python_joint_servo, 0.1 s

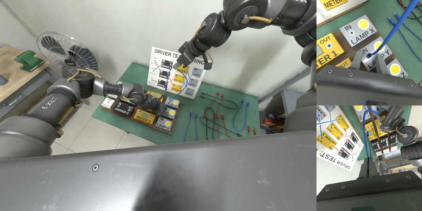R joints 102 38 -88 120 -67 -3 121, 527 -131 375, 30 40 -87, -80 61 0, 3. L joints 72 7 -115 95 -27 -24 90, 447 -86 70, 16 -54 -83, -96 -29 1, 38. Torso joints 874. Base. Camera 117 -6 732, 48 -4 -87, -9 -100 0
right.servo_j([1.774, 0.669, -1.539, 2.088, -1.172, -0.048, 2.105])
right.gripper.move(0.003)
left.servo_j([1.256, 0.128, -2.015, 1.655, -0.471, -0.418, 1.567])
left.gripper.move(0.038)
torso.move(0.874)
base.move(0.000, 0.000, 0.000)

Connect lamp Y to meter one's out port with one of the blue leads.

right.gripper.move(0.000)
left.servo_j([1.285, 0.149, -1.998, 1.710, -0.503, -0.430, 1.597])
